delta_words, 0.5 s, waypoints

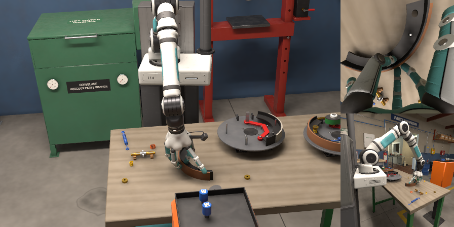R 6 970 1379, 10 99 5, -90 11 -43, 17, tips 0 -16 147, 113 -37 129, 10 14 147, -9 13 147, -113 -37 129. Base. Camera 1006, -2 48 88, 100 4 0

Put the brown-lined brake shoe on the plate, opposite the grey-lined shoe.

R right 0 close 17t500505500i500500500m495492500r503496501l501500500
